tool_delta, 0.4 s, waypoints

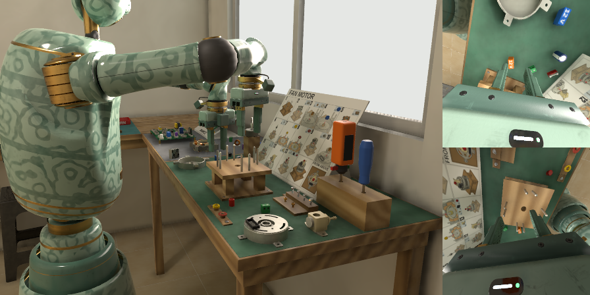R 78 211 1053, -1 100 0, -72 0 -69, 56. L -15 295 1199, 0 100 1, 83 0 55, 34. Base. Camera 389, 0 24 97, 100 1 0

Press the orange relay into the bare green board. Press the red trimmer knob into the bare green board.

R531568509500500512477 L481490541499500472500 B500500500
